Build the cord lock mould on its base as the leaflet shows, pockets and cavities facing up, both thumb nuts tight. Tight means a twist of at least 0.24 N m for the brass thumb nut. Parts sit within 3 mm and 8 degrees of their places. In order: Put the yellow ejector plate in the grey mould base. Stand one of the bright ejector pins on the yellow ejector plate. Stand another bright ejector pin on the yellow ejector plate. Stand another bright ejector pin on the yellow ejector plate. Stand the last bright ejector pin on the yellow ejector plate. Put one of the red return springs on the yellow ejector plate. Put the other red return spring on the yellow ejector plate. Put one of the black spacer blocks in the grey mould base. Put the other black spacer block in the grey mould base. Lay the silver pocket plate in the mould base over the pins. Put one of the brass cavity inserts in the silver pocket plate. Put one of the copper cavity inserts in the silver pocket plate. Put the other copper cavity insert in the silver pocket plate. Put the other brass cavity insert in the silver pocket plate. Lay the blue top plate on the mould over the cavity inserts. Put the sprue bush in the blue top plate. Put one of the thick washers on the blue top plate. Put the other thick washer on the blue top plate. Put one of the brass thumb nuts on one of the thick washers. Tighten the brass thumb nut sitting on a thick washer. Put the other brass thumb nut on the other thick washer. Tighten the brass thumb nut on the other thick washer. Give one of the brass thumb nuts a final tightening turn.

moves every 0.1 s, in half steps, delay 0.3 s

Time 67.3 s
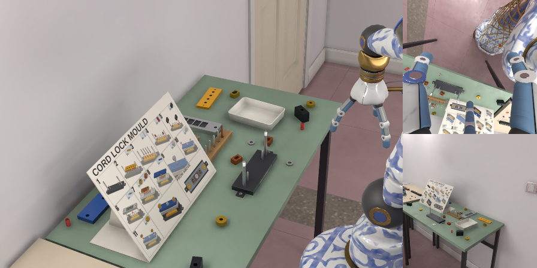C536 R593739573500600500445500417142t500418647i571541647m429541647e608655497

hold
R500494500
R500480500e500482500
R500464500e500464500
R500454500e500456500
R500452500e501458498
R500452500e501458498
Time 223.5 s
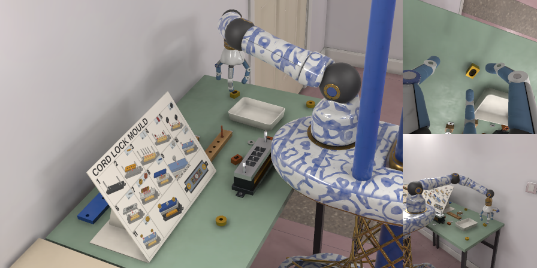C536 R513795736500600500575500434088t500422644i534520647m466519647e516708658

Rt500492497m501500500
Rt500493497
Rt500493497
Rt500493497
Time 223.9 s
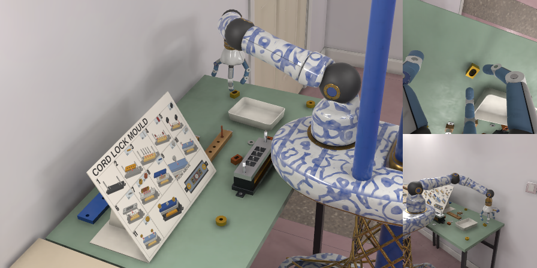C536 R513795736500600500575500434095t500405637i531518647m468518647e516708658

Rt500494497
R500500500t500495497
R496506499500504500500t500494496
R492512501500506500500t500494496
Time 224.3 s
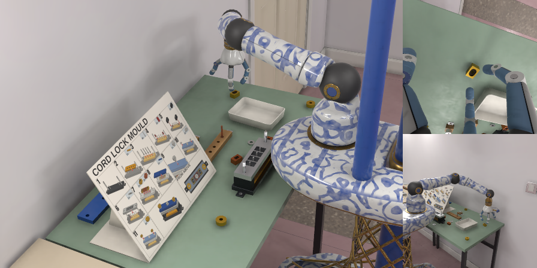C536 R513795736500600500575500434100t500397634i531518647m469518647e516708658

R492520501500506500500t500495496
R494528501500506500500t500495495
R498528499t500494495
R498524499t500496497
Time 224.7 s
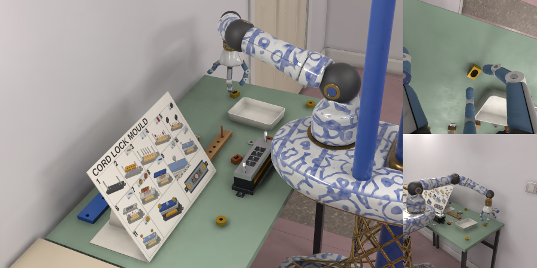C536 R512797736500600500573500432105t500390629i531518647m469518647e516709658

R500518500t500496497
R500510500
Rt500499499
hold
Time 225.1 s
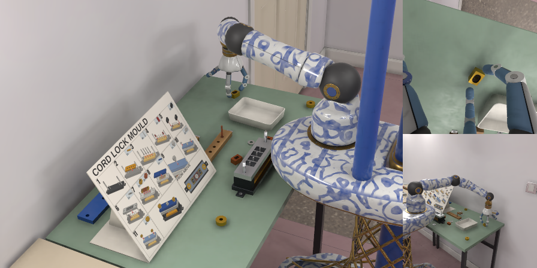C536 R512803736500600500572500430109t500384624i531518647m469518647e516713659

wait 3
Ri495497502m505497502
hold
Ri495497502m505497502
Ri495497501m505497501
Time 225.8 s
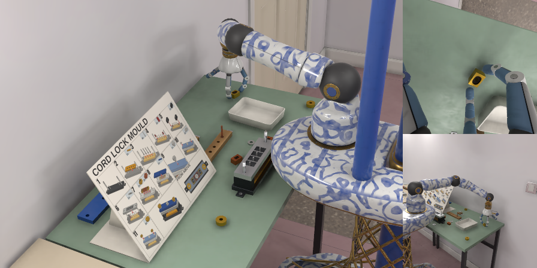C536 R512803736500600500572500430109t500383623i530518647m470518647e516713659

Ri494496500m506496500
Ri493496500m507496500
Ri492496499m508496499
Ri492496499m508496499
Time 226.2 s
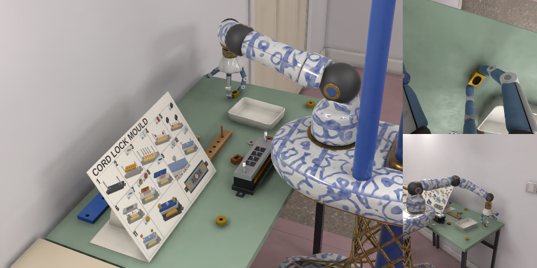C536 R512803736500600500572500430099t500383623i524514649m476514649e516713659

Rt500500499i491496498m510496498
Ri491497498
Rt500499499m509499498
Rt500497497
hold
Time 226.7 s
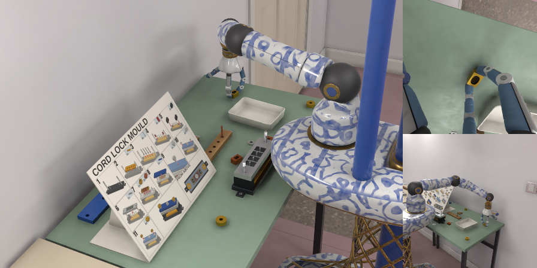C536 R512803736500600500572500430094t500383623i522511650m478510650e516713659

hold
R502502501
hold
hold
hold
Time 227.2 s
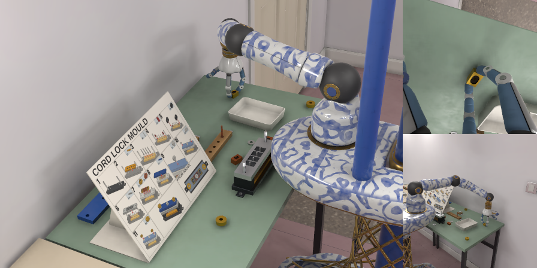C536 R512803736500600500572500430093t500384624i522510650m479510650e516713659

R498496496500496500500
R497488490500492500500
R497476475500486500500e483478474
R496464459500480500500e475466457
R490456439500474500500
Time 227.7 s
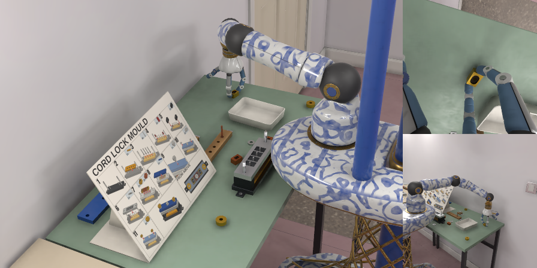C536 R512803736500600500572500431093t500384624i522510650m479510650e516713659

R489452423500468500500
R488450412501466498500
R487450406500464497500
R485448402498462499500e487436413
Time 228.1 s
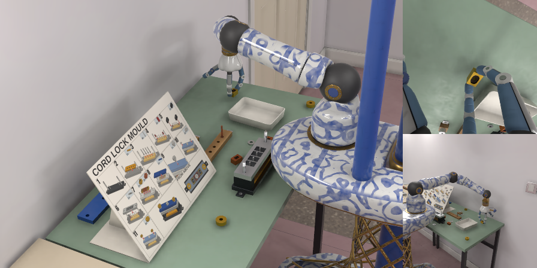C536 R510796728499600500582501442093t500384624i522510650m478510650e511706650

R487450403498460499500
R487450403498460499500
R487452403498460499500
R488454409498460499500
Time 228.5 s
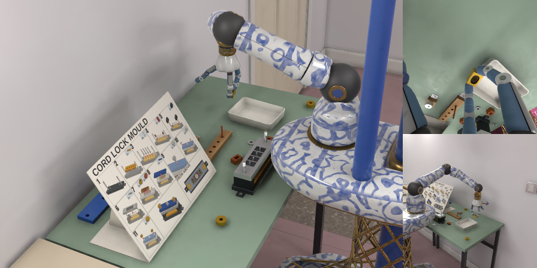C536 R507785706499600501595501469093t500384624i522510650m478510650e507687627

R487456413498462499500e522452423
R490462426500468497500
R493470441500474497500
R494480462498482499500
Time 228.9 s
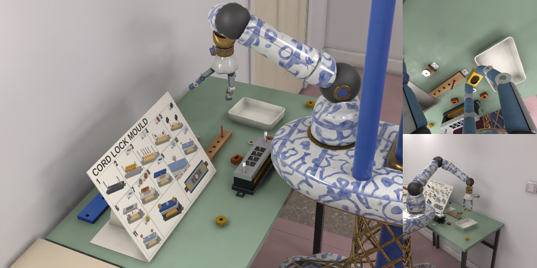C536 R505776688499600501600501495093t500384624i522510650m478510650e510677614

R496488479498490499500
R497494490
hold
hold
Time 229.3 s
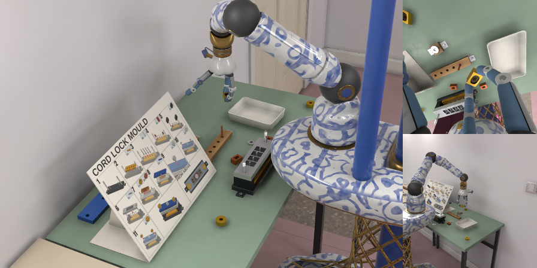C536 R503770675500600501599500514093t500384623i522510650m478510650e514670603

hold
B496499500
B484495500
B469490500
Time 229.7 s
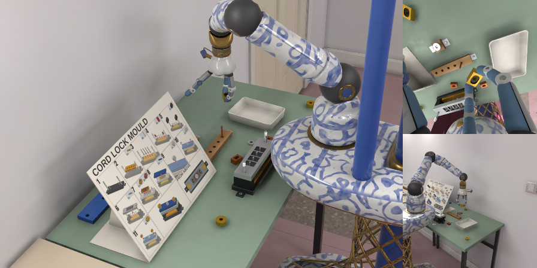C536 R503769674500600500599500516093t500384623i522510650m478510650e515669601

B457487500
B453486499
B457487499
B469491500
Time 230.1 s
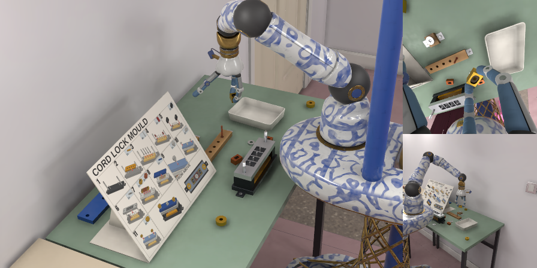C536 R514769672500600500599500516093t500384623i522510650m478510650e527669599

B485495500
hold
hold
R500500500
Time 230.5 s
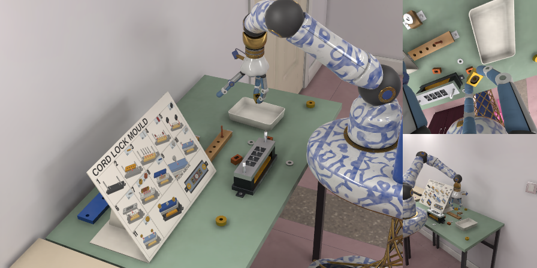C536 R529769669500600500599500516094t500384623i522510650m478510650e540669597

hold
hold
hold
R499494494500496500500
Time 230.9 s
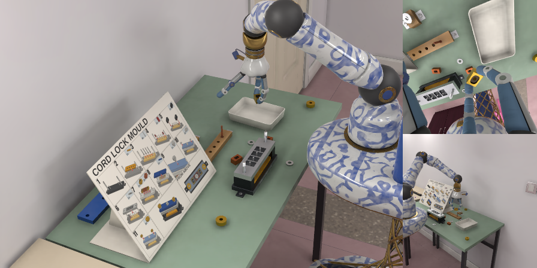C536 R529769669500600500599500516094t500384623i522510650m478510650e541669597

R498490486500490500500
R494492465500482500500
R492498443500474500500
R489506420500466500500
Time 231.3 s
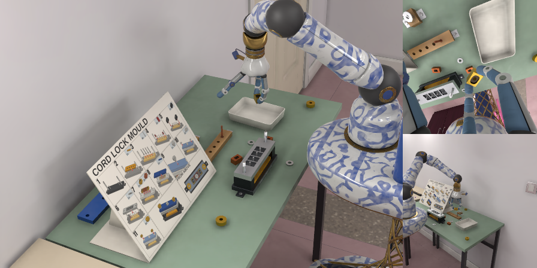C536 R528768668500600500598500518094t500384623i522510650m478510650e541669597

R487514403500462500500
R484518394498458499500e534482437
R484520391498458499500e534486440
R484522391500456500500e535488446
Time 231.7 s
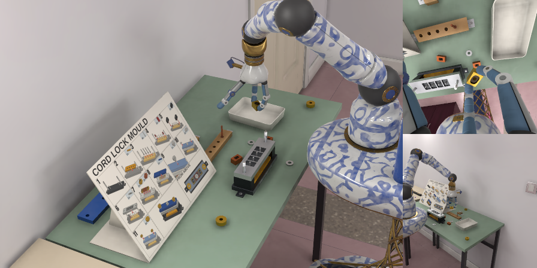C536 R526769655500600501592500538094t500384623i522510650m478510650e546664589

R484522391500456500500
R485522392498456499500
R486522398497456500500
R487518416497462500500
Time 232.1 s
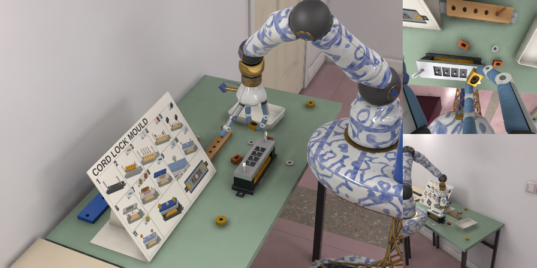C536 R522774629500600501573499569094t500384623i522510650m478510650e555660573

R490514434497472500500
R493508454500482500500
R497504472500490500500
R498502486
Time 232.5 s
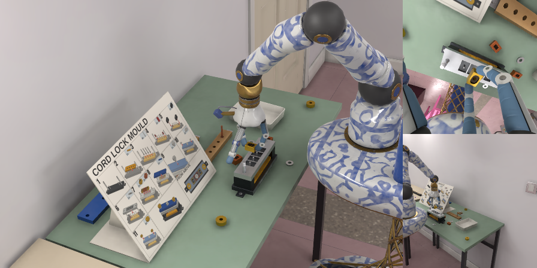C536 R520778612500600500552500585094t500384623i522510650m478510650e560659568

R500500497497498500500
hold
R500498500500500500500
hold
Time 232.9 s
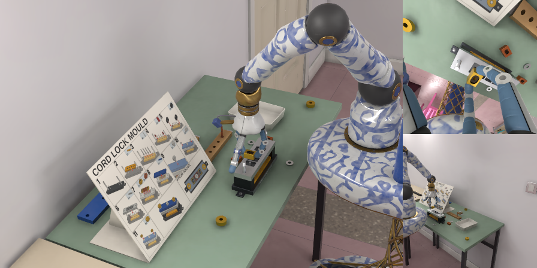C536 R519779606500600500547500589094t500384623i522510650m478510650e562660566

hold
R500500503
hold
hold
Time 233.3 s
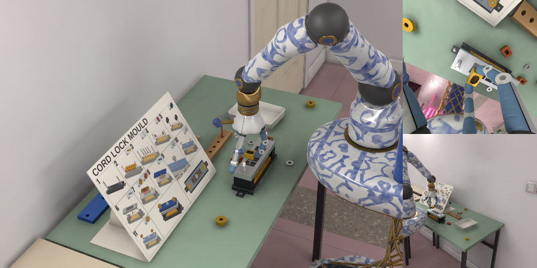C536 R519779606500600500546500589094t500384623i522510650m478510650e562659566

R500506503501502498500
R501514506
R501518506501502498500e485516493
R502516504501502498500
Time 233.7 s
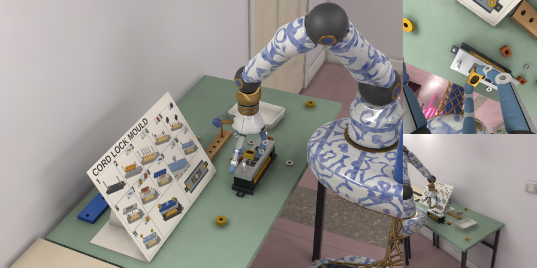C536 R519780607501600500547500588094t500384623i522510650m478510650e561660566

R500512503
R499510502
R500508500
R500508500
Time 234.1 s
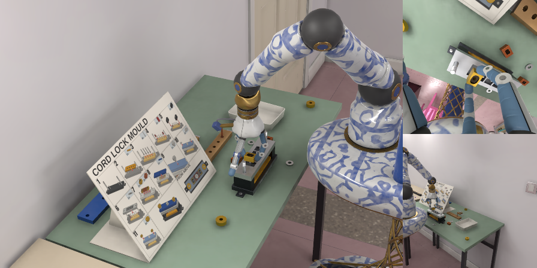C536 R519783607502600501548498588094t500384623i522510650m478510650e558662565

R500508500
R500506500
hold
hold
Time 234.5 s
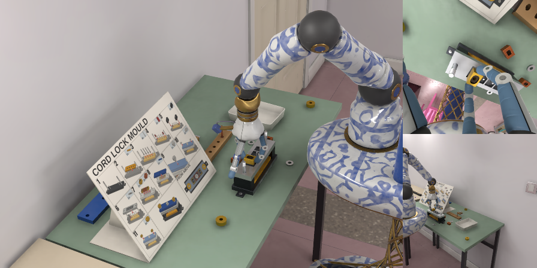C536 R519785608502600501548498588094t500383623i522510650m478510650e557664565

hold
R500502500
R500506500
R502506501
R502506501
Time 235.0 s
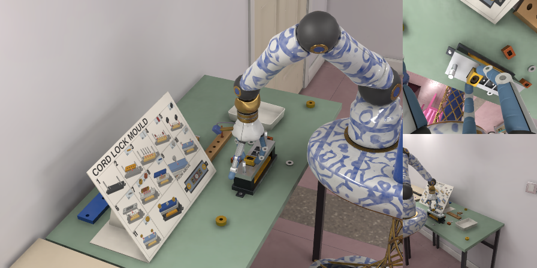C536 R519786608502600501548498588094t500383623i522510650m478510650e556664565

hold
hold
hold
R500502500
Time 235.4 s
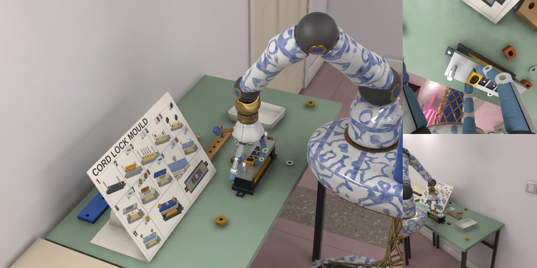C536 R519787608502600501548498588093t500383623i522510650m478509650e556665565

R500504500
Rt500498498
hold
hold
Ri507504500m493504500
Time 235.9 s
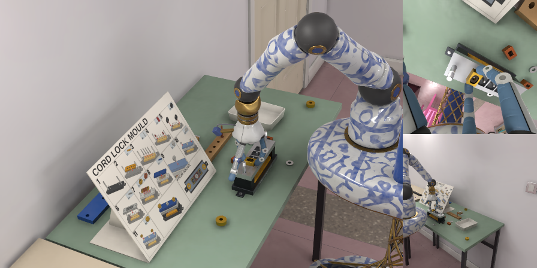C536 R519787608502600501548498588094t500383622i522510650m478509650e555665565

Rt500501501i506503500m494503500
Ri506503499m494503499
Ri507504500m493504500
Rt500499499i509505501m491505501
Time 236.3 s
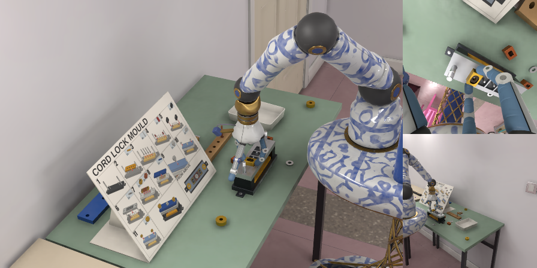C536 R519787608502600501548498588097t500381621i523510650m477510650e555665565

Ri512507502m488507502
hold
Rt500501501i499500501m501500501
Ri495499498m505499498
